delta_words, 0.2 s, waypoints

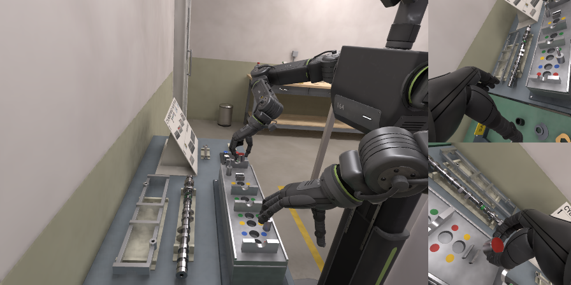R 134 396 826, 8 100 -1, -100 8 -5, 23, tips 13 21 104, 20 56 105, 6 56 105, -8 35 50, -18 34 46. L 168 303 347, 0 100 0, 79 0 -61, 81, tips 13 10 103, 18 -89 104, 3 -90 105, -11 -90 102, -24 -88 86. Base. Camera 1454, 3 40 92, 100 -8 0

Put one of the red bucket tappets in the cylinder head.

R right 3 up 2 near 65 tipright 2 close 15t500507499i500498499m500496499r500500500l500500500 L right 0 B500500500
